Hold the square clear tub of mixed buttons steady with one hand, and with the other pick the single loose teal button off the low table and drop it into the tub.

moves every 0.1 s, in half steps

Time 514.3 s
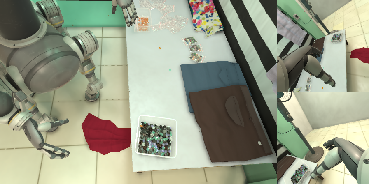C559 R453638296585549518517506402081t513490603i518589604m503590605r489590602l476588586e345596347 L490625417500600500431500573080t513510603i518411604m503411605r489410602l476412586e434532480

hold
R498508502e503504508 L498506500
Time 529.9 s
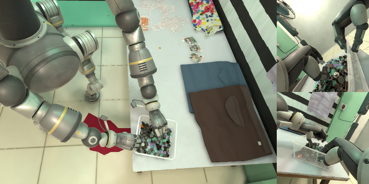C559 R509695314550582527586457472000t513530604i518543605m504544605r489544603l477551591e410621325 L531694315517581444477558578013t514479591i514442591m505464562r492466555l482467550e497616405

Rt500501500i500500501m500499500r500500501 L500482502t499507500i499493500
Rt500499500i500501500m500501500r500501500l500501500 L501474504t498509501i499491500
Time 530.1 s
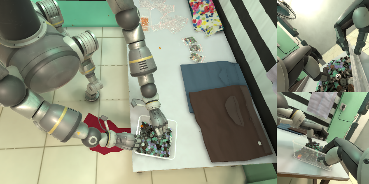C559 R509695314550582527586457472003t513529605i518544606m504544605r489545603l477551591e410621325 L531692315517581444477558578020t514484591i514437591m505464562r492466555l482467550e497616407

Rm500501500 L499466506t498507500
Rt500500499i500502500m500502500r500501499l500502500 L500460510
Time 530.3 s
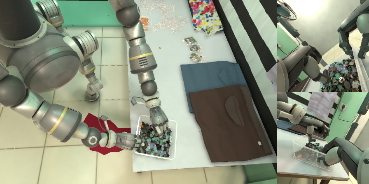C559 R509695314550582527586457472004t513529604i518544605m504545605r489546603l477551591e410621325 L531688316517581444477558578027t512488591i513433591m505464562r492466555l482467550e497615411

Rt500499500i500502500r500502500l500502500 L500456512t500501499
Rt500495500i500505500m500505500r500505500l500505500 L502456514
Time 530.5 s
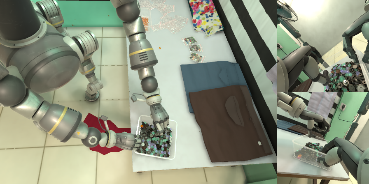C559 R509695314550582527586457472006t513528604i518546606m504546605r489547603l477553592e410621325 L531683317517581444477558578028t512489590i513433591m505464562r492466555l482467550e497614416

R500498500t500492500i500511500m500510500r500507499l500508500 L501458518t501500500
R498490500t500490500i500513500m500511500r500510499l500510500 L500460522
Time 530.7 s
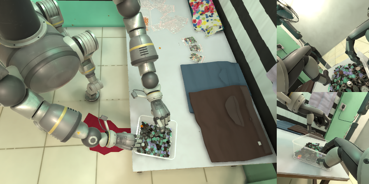C559 R509694314550582527586457472017t513523604i518553606m504553605r489552602l477558592e410621325 L531679319517581444477558578028t513489590i513433591m505464562r492466555l482467550e497612420

R496482499t500489500i500513500m500512500r500513500l500511500 L500460524
R494470499t500489500i500511500m500512500l500511500 L500462526
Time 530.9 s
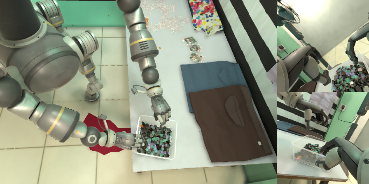C559 R509692314550582527586457472032t513516604i518561606m504560605r489560602l477566592e407621324 L531674322517581444477558578028t513489591i513433591m505464562r492466555l482467550e497611425

R490458500t500488500i499511500m500512500r500511500l500511500 L501464530
R484448499t500488500i499511500m500512500r500512500l500510499 L501468532
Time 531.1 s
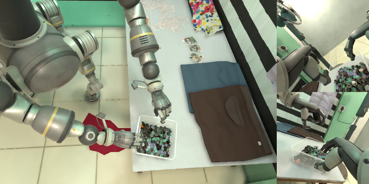C559 R507687314550582527586457472046t513509604i518568606m504568605r489566602l477574592e402621320 L531671326517581444477558578028t513489591i513433591m505464562r492466555l482467550e497609430

R479442497t500493500r500510500l500505499 L502470534
R473442497t500498500 L500476535
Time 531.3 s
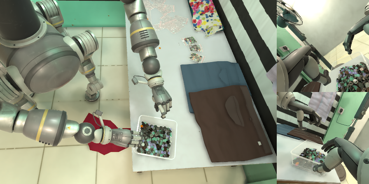C559 R505681313550582526586457472056t513504604i517573606m504573605r489573602l477576591e395620311 L531667329517581444477558578028t513489591i513433591m505464562r492466555l482467550e497607434

R467446498l500499500e463462391 L501478532
R465456498l500498501e468466422 L500482526
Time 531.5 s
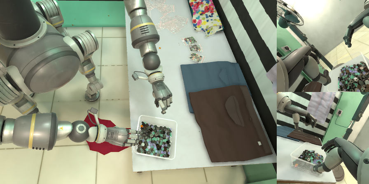C559 R501675313550582527586457472056t513505604i517573606m504574605r489574602l477576591e391616298 L531665333517581444477558578028t513489591i513433591m505464562r492466555l482467550e497604438

R469464499l500498501e472472446 L500486522
R475476496500500500500l500499500e479480463 L501492518
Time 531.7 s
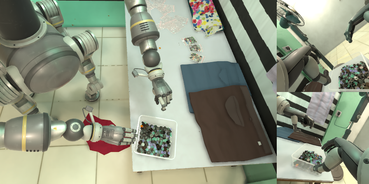C559 R498672312550582527586457471056t513505604i517573606m504574605r489574602l477575592e388613292 L531664335517581444477558578028t513489591i513433591m505464562r492466555l482467550e497603440

R483484497l500501500e484486478 L502494512
R491490497
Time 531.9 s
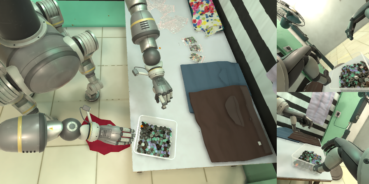C559 R496670312550582526585457471056t513505604i517573606m504574605r489574602l477576591e386611289 L531663336517581444477558578028t513489591i513433591m505464562r492466555l482467550e497602442

R498496500l500501500
hold
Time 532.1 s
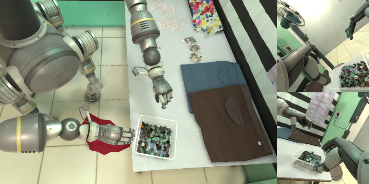C559 R496670312550582527586457471056t513505604i517573606m504574605r489574602l477576591e386611289 L531663336517581444477558578028t513489591i513433591m505464562r492466555l482467550e497602442

hold
hold
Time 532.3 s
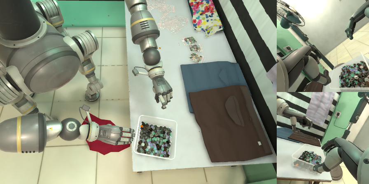C559 R496670312550582527586457472056t513505604i517573606m504574605r489574602l477576591e386611289 L531664336517581444477558578028t513489591i513433591m505464562r492466555l482467550e497602442

hold
hold
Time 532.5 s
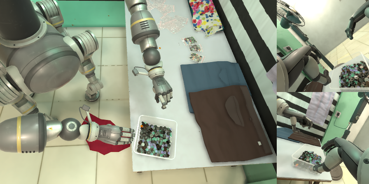C559 R496670312550582527586457472056t513505604i517573606m504574605r489574602l477576591e386611289 L531664336517581444477558578028t513489591i513433591m505464562r492466555l482467550e497602442

hold
hold
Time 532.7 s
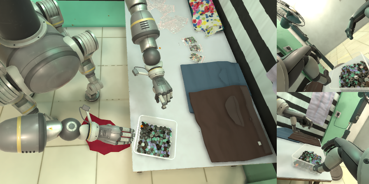C559 R496670312550582527586457472056t513505604i517573606m504574605r489574602l477576591e386611289 L531664336517581444477558578028t513489591i513433591m505464562r492466555l482467550e497602442

done
